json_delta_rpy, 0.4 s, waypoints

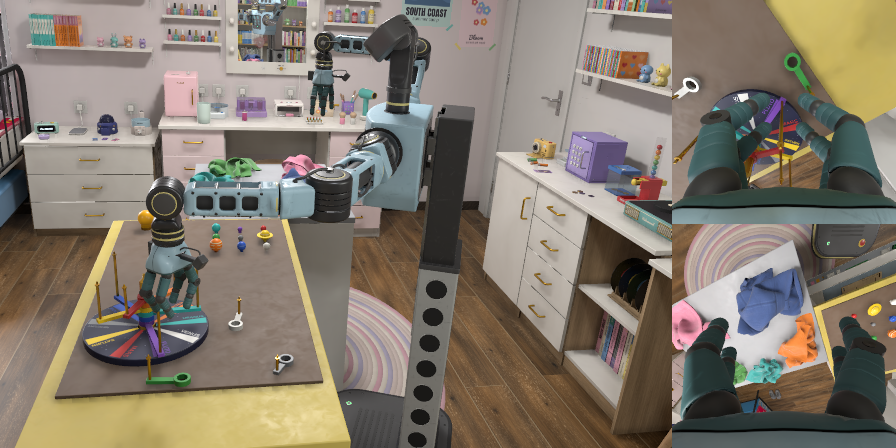R 354 -442 371, 0 0 -100, 0 100 0, 112, tips 19 -66 131, 19 66 131, -19 66 131, -19 -66 131. L 385 645 166, 0 0 -100, 32 95 0, 28, tips 19 22 131, 19 -22 132, -19 -22 131, -19 22 131. Base. Camera -134 1639 766, 18 -92 -36, -98 -22 5

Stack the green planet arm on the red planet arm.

{"left": {"position": {"x": -28.2, "y": 27.5, "z": -84.2}, "rotation": {"roll": 0.1, "pitch": 0.2, "yaw": 32.8}, "thumb": {"thumb_x": 0.0, "thumb_y": -0.1, "thumb_z": 0.0}, "index": {"index_x": 0.0, "index_y": 0.1, "index_z": 0.1}, "middle": {"middle_x": 0.0, "middle_y": -0.3, "middle_z": 0.2}, "ring": {"ring_x": 0.0, "ring_y": 0.8, "ring_z": -0.1}}, "base": {"forward": 0.1, "left": 0.0, "turn_left": 0.0}}
